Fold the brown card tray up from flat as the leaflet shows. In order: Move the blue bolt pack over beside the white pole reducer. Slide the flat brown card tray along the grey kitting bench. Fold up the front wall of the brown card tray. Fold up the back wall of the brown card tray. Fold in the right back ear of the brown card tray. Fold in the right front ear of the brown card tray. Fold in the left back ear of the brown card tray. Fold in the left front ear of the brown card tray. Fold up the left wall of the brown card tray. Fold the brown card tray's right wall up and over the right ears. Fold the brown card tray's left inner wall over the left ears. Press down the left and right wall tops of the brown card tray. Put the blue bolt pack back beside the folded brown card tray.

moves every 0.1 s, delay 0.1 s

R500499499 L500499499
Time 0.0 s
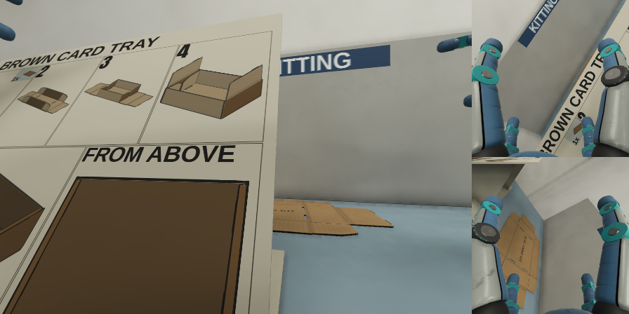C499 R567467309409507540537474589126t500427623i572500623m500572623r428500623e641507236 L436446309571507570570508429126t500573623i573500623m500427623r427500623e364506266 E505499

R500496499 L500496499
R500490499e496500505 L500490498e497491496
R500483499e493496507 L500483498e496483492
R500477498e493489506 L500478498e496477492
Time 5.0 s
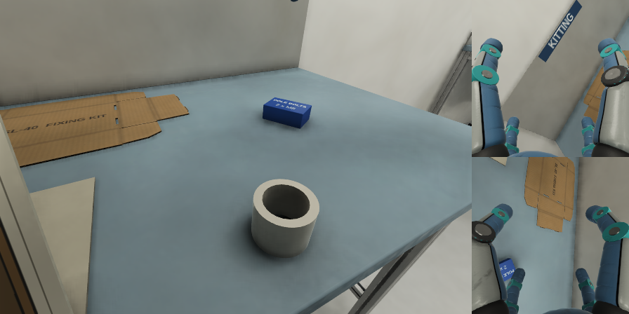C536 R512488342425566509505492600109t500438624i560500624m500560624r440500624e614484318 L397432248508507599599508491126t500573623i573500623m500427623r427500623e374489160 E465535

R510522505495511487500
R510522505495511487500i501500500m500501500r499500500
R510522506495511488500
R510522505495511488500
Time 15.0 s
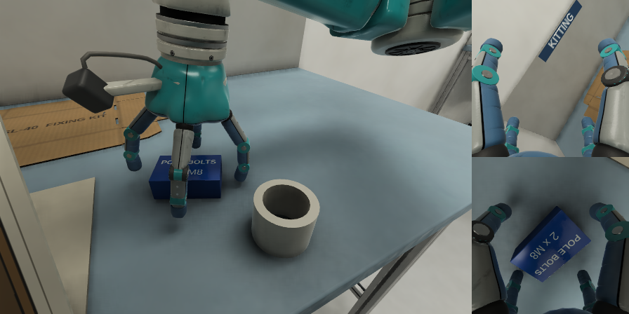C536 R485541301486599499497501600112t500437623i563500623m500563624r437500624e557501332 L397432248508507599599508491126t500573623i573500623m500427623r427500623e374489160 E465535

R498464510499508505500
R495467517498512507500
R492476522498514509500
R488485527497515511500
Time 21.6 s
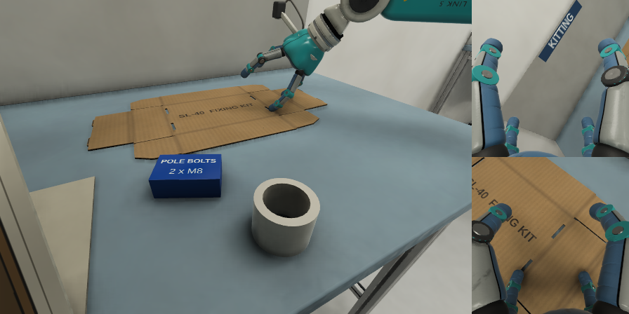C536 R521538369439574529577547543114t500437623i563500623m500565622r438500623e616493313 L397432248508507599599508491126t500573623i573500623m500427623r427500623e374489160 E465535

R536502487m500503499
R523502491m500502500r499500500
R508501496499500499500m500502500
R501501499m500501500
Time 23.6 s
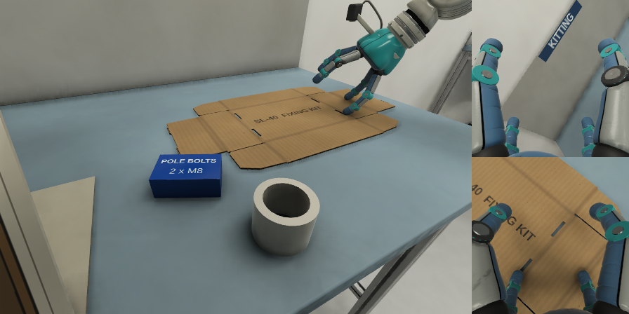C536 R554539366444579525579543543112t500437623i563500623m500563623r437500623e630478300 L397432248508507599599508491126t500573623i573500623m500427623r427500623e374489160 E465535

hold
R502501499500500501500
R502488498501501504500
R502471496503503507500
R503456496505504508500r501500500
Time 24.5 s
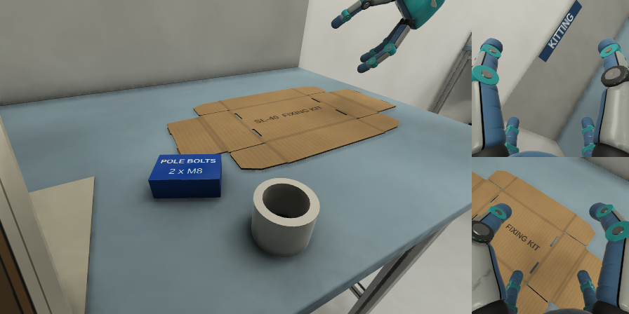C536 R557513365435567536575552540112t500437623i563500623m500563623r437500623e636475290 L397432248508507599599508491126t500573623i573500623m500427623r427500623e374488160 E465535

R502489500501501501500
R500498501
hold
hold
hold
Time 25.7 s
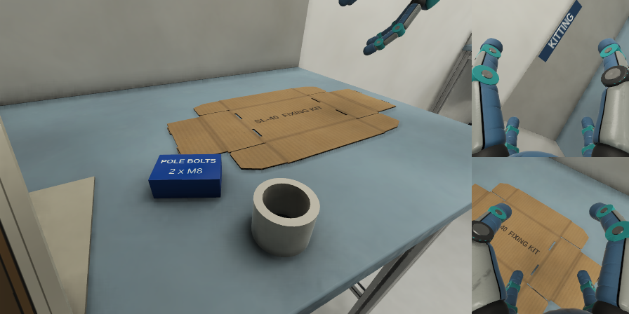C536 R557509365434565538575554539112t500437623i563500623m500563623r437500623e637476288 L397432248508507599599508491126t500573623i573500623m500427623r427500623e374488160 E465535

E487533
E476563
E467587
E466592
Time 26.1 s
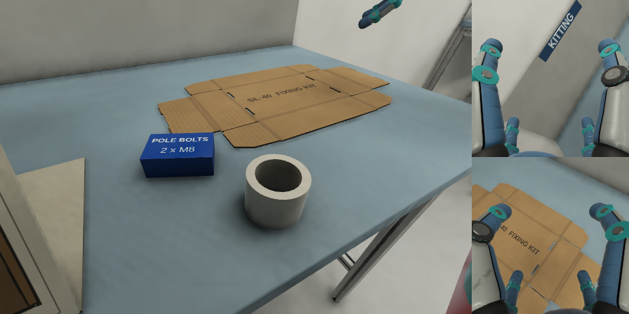C542 R551506369432565535573554543112t500437623i563500623m500563623r437500623e634474295 L396429244504507600600508496126t500573623i573500623m500427623r427500623e377486155 E462542

E472575
hold
hold
hold
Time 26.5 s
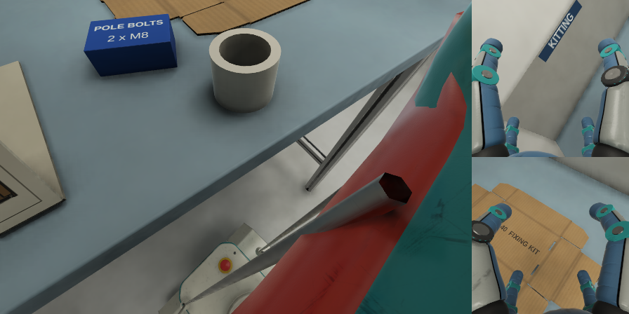C562 R533499379428565526567554552112t500437623i563500623m500563623r437500623e624467317 L395422236491507599599508509126t500573623i573500623m500427623r427500623e387479145 E455562

hold
hold
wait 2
B499500501
B496500506
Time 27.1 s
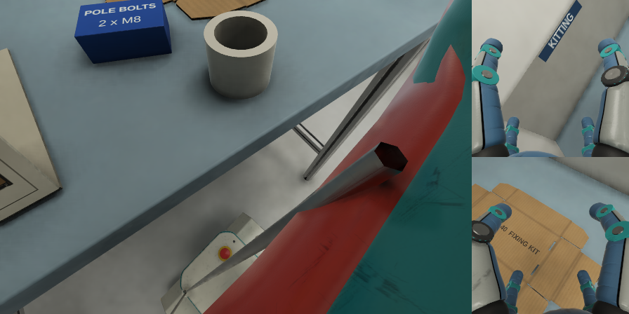C563 R531499380428565525566554552112t500437623i563500623m500563623r437500623e624466318 L395422235490507599599508509126t500573623i573500623m500427623r427500623e388479145 E454563

B490500516
B484500526
R501497497 L503497496 B479500535
B474501544
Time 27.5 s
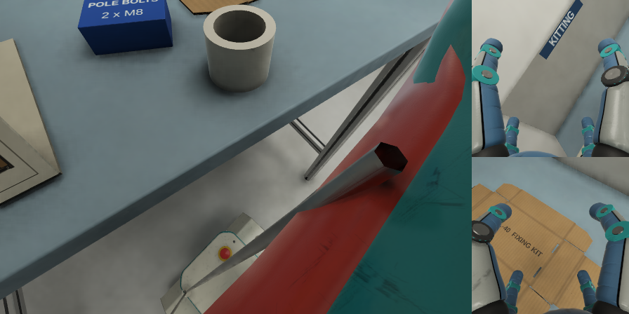C563 R531499380428565525566554552112t500437623i563500623m500563623r437500623e624466318 L395422235490507599599508509126t500573623i573500623m500427623r427500623e388479144 E454563

R499499500500499500500 B468501554
L500499499 B463501565
R501498499 B460501573
B456501583
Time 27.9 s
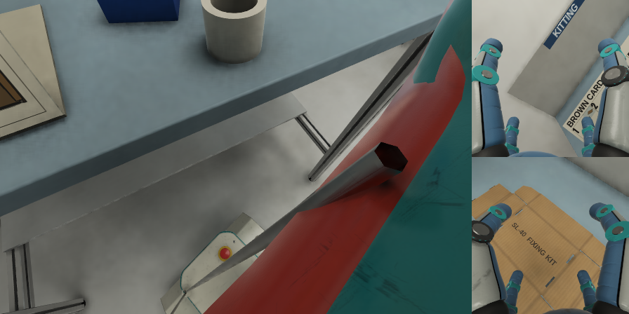C563 R531499380428565524566554553112t500437623i563500623m500563623r437500623e623466319 L395422235490507599599508509126t500573623i573500623m500427623r427500623e391479141 E454563

R498499500 L500499499 B453501594
B451501601
B450501605
L500498500500499500500 B449501610
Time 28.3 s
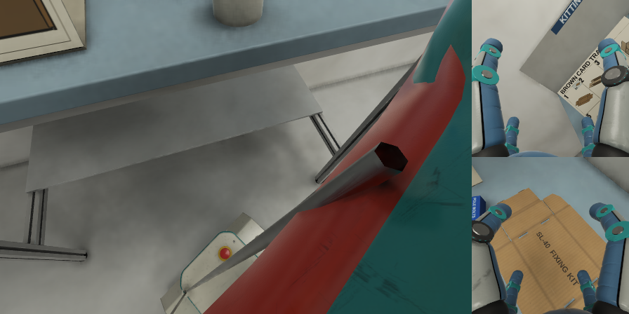C563 R530499380428565524566554553112t500437623i563500623m500563623r437500623e622466320 L395422235490507599599508509126t500573623i573500623m500427623r427500623e392479139 E454563

L500498499 B449501613
R500498500 B450501612
B451502610
B452501608
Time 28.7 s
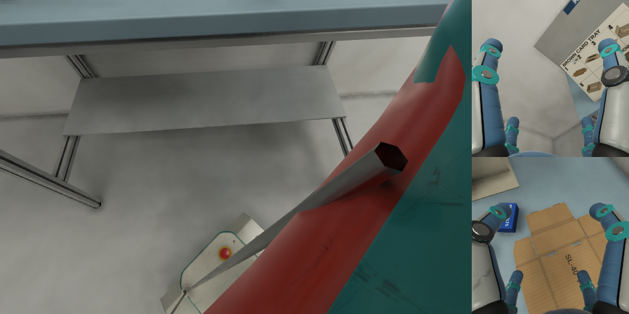C563 R530499380428564524566554553112t500437623i563500623m500563623r437500623e623466319 L395422235489507599599508510126t500573623i573500623m500427623r427500623e388479144 E454563

B454501605
B456502599
B459502594
B463502589
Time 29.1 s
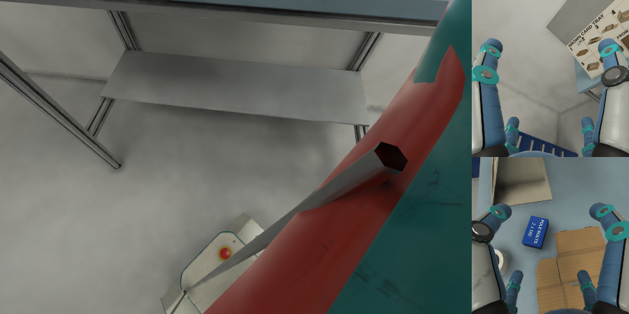C563 R530499380428565524566554553112t500437623i563500623m500563623r437500623e623466319 L395422235489507599599508510126t500573623i573500623m500427623r427500623e388479144 E454563

R501499500 B468503580
L499499502 B472503572
R500499501 B477504563
R501499501 B482504549
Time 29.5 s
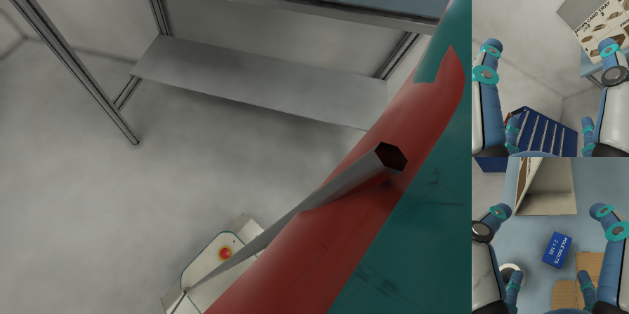C563 R530499380428565524566554553112t500437623i563500623m500563623r437500623e622466320 L395422235489507599599508510126t500573623i573500623m500427623r427500623e390479142 E454563

L500499502 B488505536
R501499500 L500499502500501500500 B492505522
B490505506
R502499500 L501498501 B482505494
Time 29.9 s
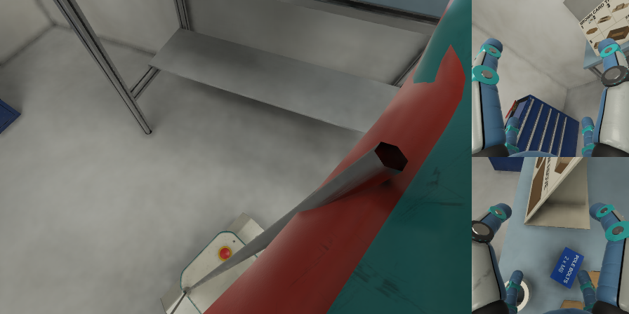C563 R531499380428565524566554553112t500437623i563500623m500563623r437500623e623466319 L395422235490507599599508510126t500573623i573500623m500427623r427500623e388479144 E454563

B472505486
B463503486
B455502481
R501498499 B448502471
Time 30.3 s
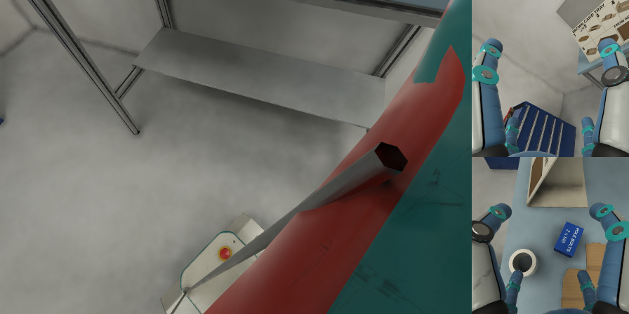C563 R531499380428565524566554553112t500437623i563500623m500563623r437500623e624467318 L395422235490507599599508509126t500573623i573500623m500427623r427500623e388479144 E454563

R502498499 L501499499 B442501464
R502498499500501500500 L501499500 B438500458
B435499452
B433499444
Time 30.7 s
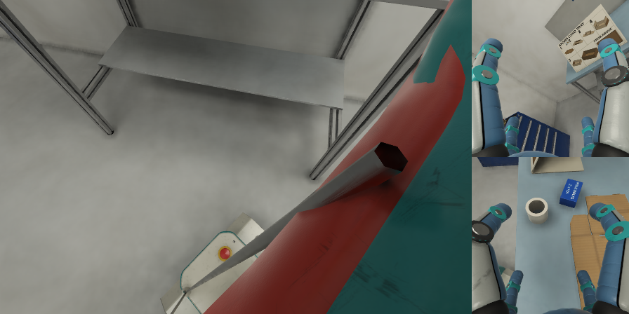C563 R532499380428565525566554552112t500437623i563500623m500563623r437500623e623467318 L395422236490507599599508509126t500573623i573500623m500427623r427500623e388479145 E454563

B434499440
B436499439
L499499501 B439499440
B445499442
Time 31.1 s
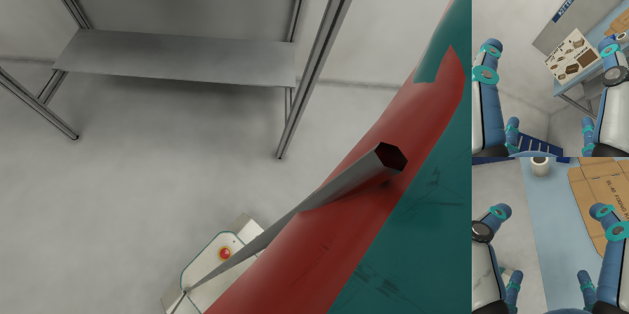C563 R532499380428565525566554552112t500437623i563500623m500563623r437500623e623467318 L395422236490507599599508509126t500573623i573500623m500427623r427500623e388479145 E454563

R500499500 B451499444
R499500501500500500500 B457499449
B465499455
B475499461
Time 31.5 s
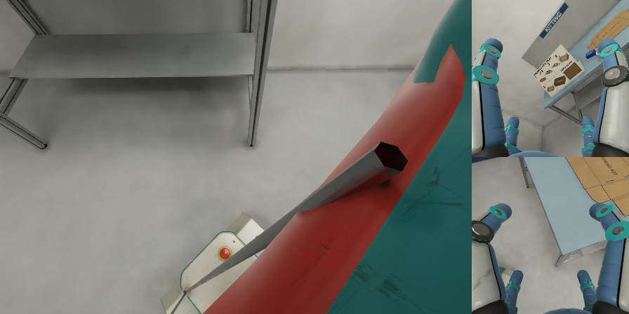C563 R532499380428564525566554552112t500437623i563500623m500563623r437500623e625467316 L395422236490507599599508509126t500573623i573500623m500427623r427500623e388479145 E454563

B485499469
R498500502 B495500479
L499499500 B504500483
B513500479
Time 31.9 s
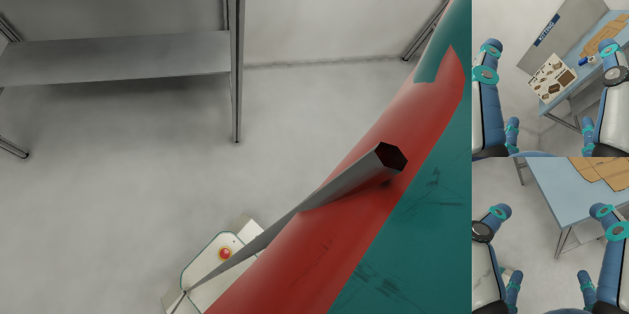C563 R532499380428564525566554552112t500437623i563500623m500563623r437500623e624467318 L395422236490507599599508510126t500573623i573500623m500427623r427500623e387479146 E454563

L499499501 B522500472
B530500465
B537500457
B543499448
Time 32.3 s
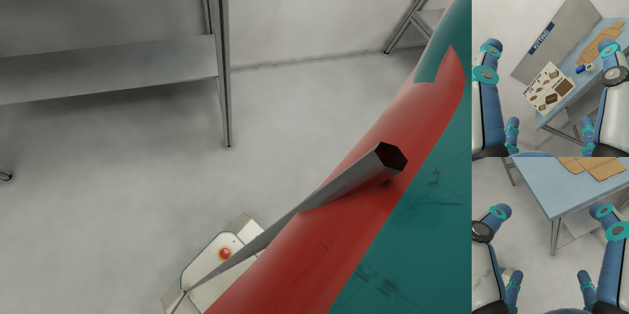C563 R532499380428564525566554552112t500437623i563500623m500563623r437500623e623467318 L395422235490507599599508509126t500573623i573500623m500427623r427500623e388479145 E454563

R500499501 L499499502 B548498438
R501499501 B552497432
B555496428
B557495428
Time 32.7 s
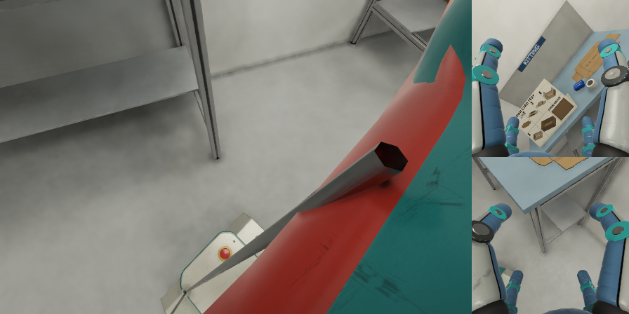C563 R532499380428564525566554552112t500437623i563500623m500563623r437500623e624467317 L395422236490507599599508509126t500573623i573500623m500427623r427500623e383479151 E454563

B557493430
B555493435
B553491443
B548490453
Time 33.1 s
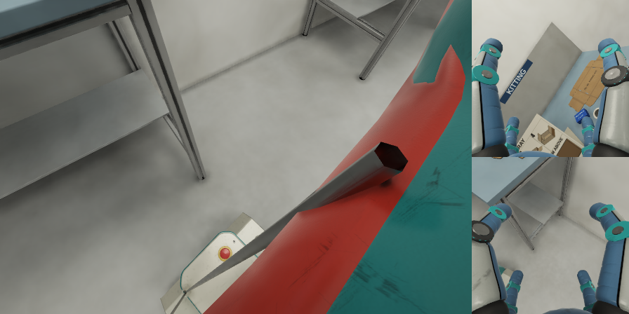C563 R532499380428565525566554552112t500437623i563500623m500563623r437500623e624467317 L395422236490507599599508509126t500573623i573500623m500427623r427500623e384479150 E454563

B543489460
L502498499 B537488469
R500498500 B529487480
B521486490
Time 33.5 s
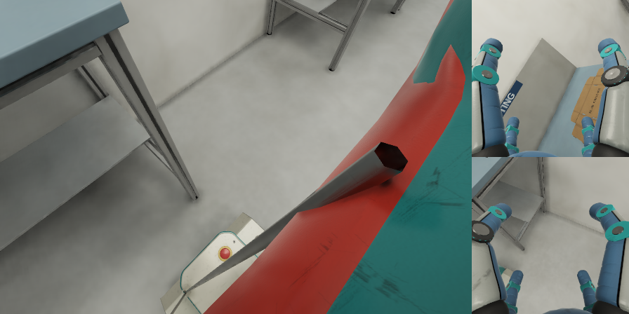C563 R532499380428565525566554552112t500437623i563500623m500563623r437500623e624467318 L395422236490507599599508509126t500573623i573500623m500427623r427500623e388479145 E454563

R500498498 L502498497 B514485502
R501498498 B506484513
hold
hold
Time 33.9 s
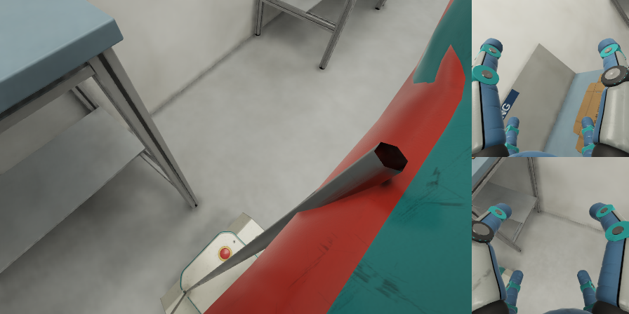C563 R531499380428565525566554552112t500437623i563500623m500563623r437500623e624467318 L395422236490507599599508509126t500573623i573500623m500427623r427500623e388479144 E454563

hold
hold
hold
hold
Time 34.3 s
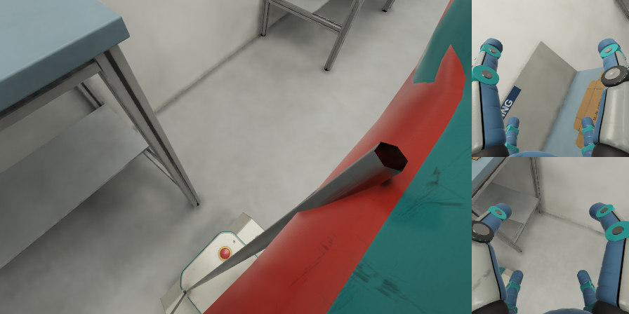C563 R531499380428565525566554552112t500437623i563500623m500563623r437500623e624467318 L395422235490507599599508509126t500573623i573500623m500427623r427500623e388479145 E454563

B500500500 E501500
E516494
E544484
R500499500 E578471
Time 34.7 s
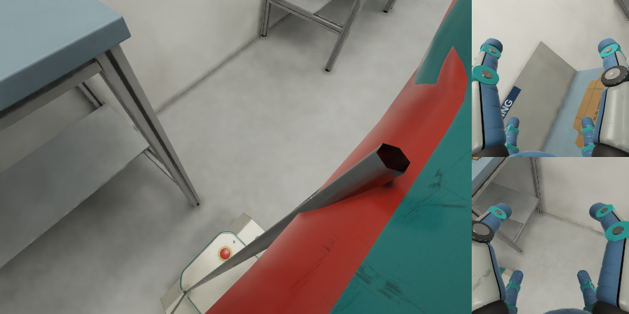C563 R534499379428565526567554551112t500437623i563500623m500563623r437500623e625467316 L395422237492507599599508508126t500573623i573500623m500427623r427500623e386479146 E455563

E607460
E622454
E621454
E603461
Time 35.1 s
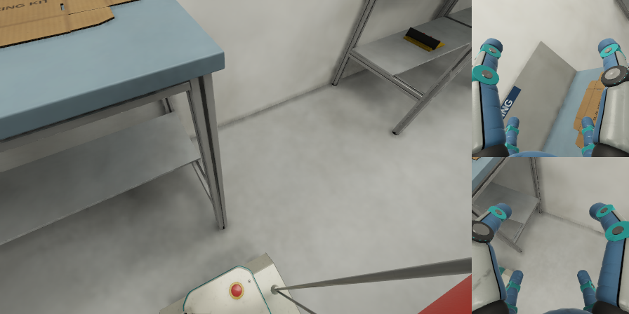C554 R588502352444565552582554521112t500437623i563500623m500563623r437500623e647470258 L405425275531507595594508468126t500573623i573500623m500427623r427500623e361482195 E478554

E570474
hold
hold
hold
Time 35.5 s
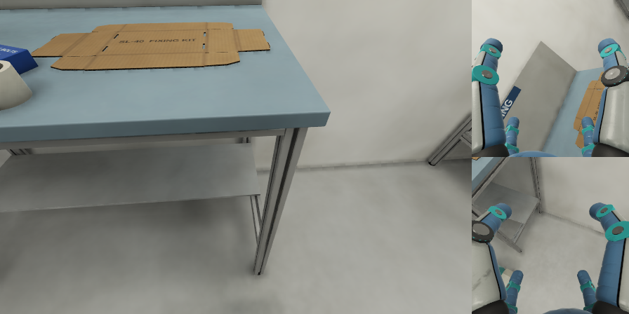C546 R625505310467565569584554490112t500437623i563500623m500563623r437500623e647472202 L427428304563507577577508437126t500573623i573500623m500427623r427500623e358484245 E499546

hold
hold
hold
Lt500499500i498500500m500502500r498500499
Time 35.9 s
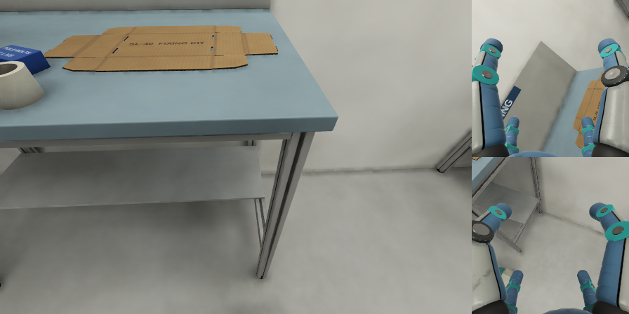C546 R627505308468565569583554489112t500437623i563500623m500563623r437500623e647472199 L428428305564507576576508435126t500573623i573500623m500427623r427500623e358484247 E500546

Lt500496500i495500501m500505501r486500492
Lt500479505i479500505m500521505r482500489
Lt500467506i479500504m500521504r482500488
Lt500467504i479500503m500521503r485500489
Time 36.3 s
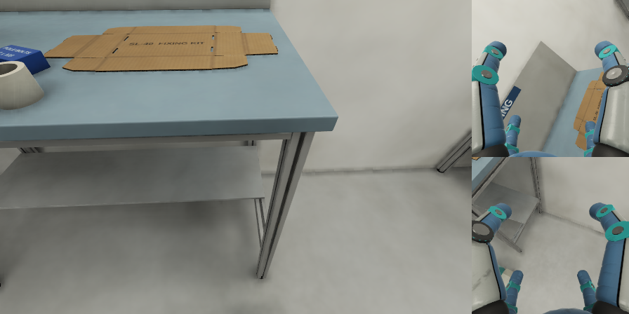C546 R627505308468565569583554489112t500437623i563500623m500563623r437500623e647472199 L428428305564507576576508435118t500565625i566500625m500434625r417500618e358484247 E500546

Lt500467499i479500501m500521501
Lt500468494i481500500m500519500
Lt500475493i483500499m500517499r498500498
Lt500487496i484500499m500516499
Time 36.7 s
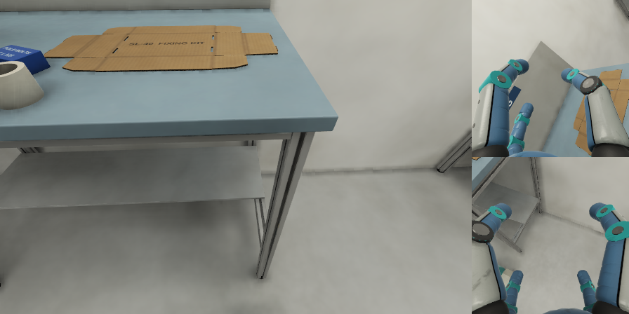C546 R627505308468565569583554489112t500437623i563500623m500563623r437500623e647472199 L428428305564507576576508435047t500521627i539500628m500461628r403500607e358484247 E500546

Li486500499m500514499
Li486500498m500514498
Li486500497m500514497
Li487500496m500513496
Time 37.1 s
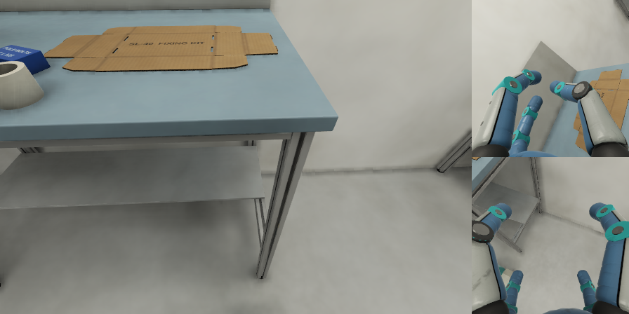C546 R627505308468565569583554489112t500437623i563500623m500563623r437500623e647472199 L428428305564507576576508435017t500509623i522500627m500478627r402500606e358484247 E500546

hold
hold
L500498499
L500497499m500501500
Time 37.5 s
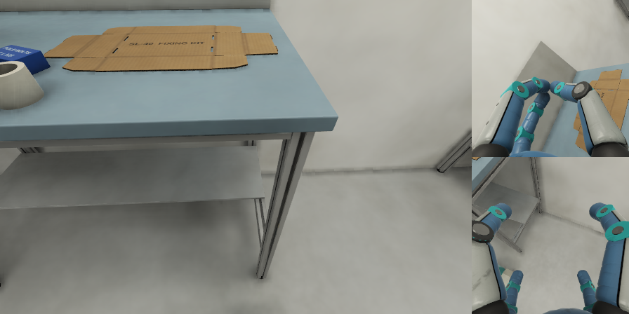C546 R627505308468565569583554489112t500437623i563500623m500563623r437500623e647472199 L428428305564507576576508435005t500509623i510500623m500490623r402500606e358484247 E500546

Li499500500
hold
hold
hold
L501498499499501497500
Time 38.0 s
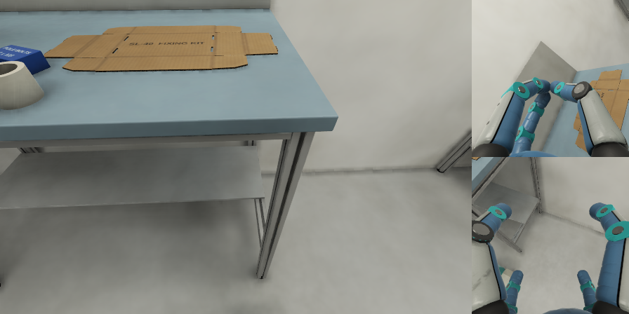C546 R627505308468565569583554489112t500437623i563500623m500563623r437500623e647472199 L428427305564507576576508435004t500509623i509500623m500491623r402500606e358484247 E500546

L503496500496503493500
L505494500493506488500e501503502
L506492500491508483500e502504502
L507490500488510478500e504507505
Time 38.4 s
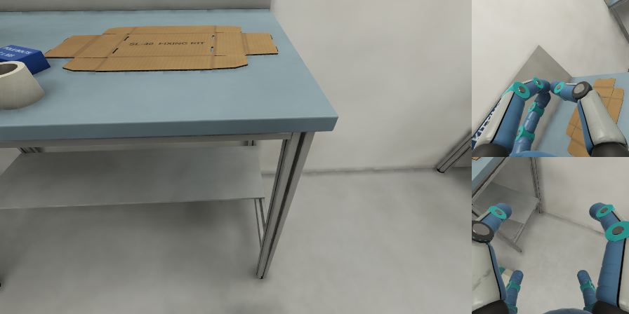C546 R627505308468565569583554489112t500437623i563500623m500563623r437500623e647472199 L430426305569504573573496432004t500509623i509500623m500491623r402500606e359485248 E500546

L507487501485512473500e506510508
L505484502481515468500e507510508
L502480503478517464500e507511508
L498478505475519461500e509512510
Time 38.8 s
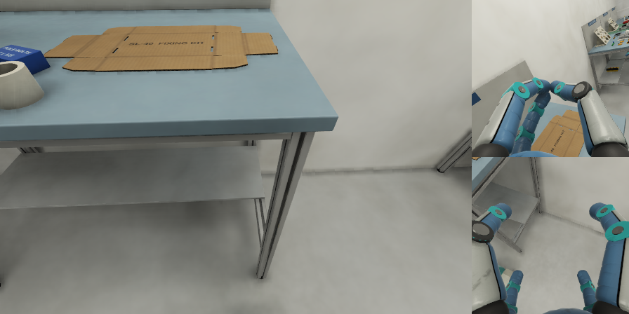C546 R627505308468565569583554489112t500437623i563500623m500563623r437500623e647472199 L433421305580490559549454426004t500509623i509500623m500491623r402500606e361489251 E500546

L494476509472522458500e510513511
L487475515469525455500e511513511
L479476521466527452500e513514512
L473480528464529450500e514515512
